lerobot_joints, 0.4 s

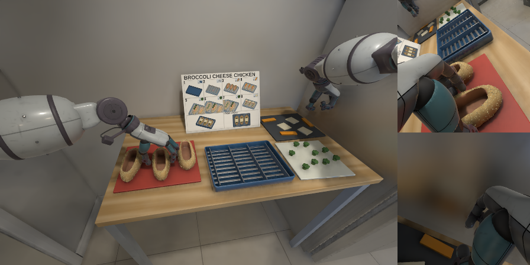R joints -36 137 26 53 95 -71 101, 841 -735 965, 0 -1 -100, -11 -99 1, 21, tips 24 30 133, 25 87 135, 8 54 93. L joints 117 49 -95 107 107 -52 -36, 662 80 912, -1 1 -100, -6 100 1, 71, tips 21 -12 154, 30 -104 155, 6 -104 155. Torso joints 406. Base. Camera 232 -12 1370, 78 -11 -61, -14 -99 0
{"right_j1.pos": -36.1, "right_j2.pos": 137.3, "right_j3.pos": 26.3, "right_j4.pos": 53.0, "right_j5.pos": 95.3, "right_j6.pos": -71.0, "right_j7.pos": 101.3, "right_grip.pos": 17, "right_thumb_x.pos": 24.0, "right_thumb_y.pos": 29.6, "right_thumb_z.pos": 133.1, "right_index_x.pos": 25.2, "right_index_y.pos": 86.8, "right_index_z.pos": 135.1, "right_middle_x.pos": 8.5, "right_middle_y.pos": 54.5, "right_middle_z.pos": 93.3, "left_j1.pos": 116.6, "left_j2.pos": 49.2, "left_j3.pos": -95.0, "left_j4.pos": 107.2, "left_j5.pos": 106.9, "left_j6.pos": -52.4, "left_j7.pos": -36.0, "left_grip.pos": 60, "left_thumb_x.pos": 21.2, "left_thumb_y.pos": -12.3, "left_thumb_z.pos": 153.6, "left_index_x.pos": 29.8, "left_index_y.pos": -103.8, "left_index_z.pos": 154.6, "left_middle_x.pos": 5.8, "left_middle_y.pos": -104.0, "left_middle_z.pos": 154.7, "t1.pos": 406.4, "forward.pos": 0.0, "left.pos": 0.0, "turn_left.pos": 0.0}

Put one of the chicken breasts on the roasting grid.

{"right_j1.pos": -36.1, "right_j2.pos": 137.3, "right_j3.pos": 26.3, "right_j4.pos": 52.9, "right_j5.pos": 95.3, "right_j6.pos": -71.1, "right_j7.pos": 101.3, "right_grip.pos": 17, "right_thumb_x.pos": 24.0, "right_thumb_y.pos": 29.9, "right_thumb_z.pos": 133.0, "right_index_x.pos": 25.1, "right_index_y.pos": 86.7, "right_index_z.pos": 134.3, "right_middle_x.pos": 8.7, "right_middle_y.pos": 54.5, "right_middle_z.pos": 93.7, "left_j1.pos": 116.3, "left_j2.pos": 49.1, "left_j3.pos": -94.9, "left_j4.pos": 107.1, "left_j5.pos": 107.1, "left_j6.pos": -52.5, "left_j7.pos": -36.7, "left_grip.pos": 57, "left_thumb_x.pos": 21.2, "left_thumb_y.pos": -14.5, "left_thumb_z.pos": 153.5, "left_index_x.pos": 29.8, "left_index_y.pos": -100.4, "left_index_z.pos": 154.5, "left_middle_x.pos": 6.0, "left_middle_y.pos": -100.8, "left_middle_z.pos": 154.7, "t1.pos": 406.4, "forward.pos": 0.1, "left.pos": 0.0, "turn_left.pos": 0.0}
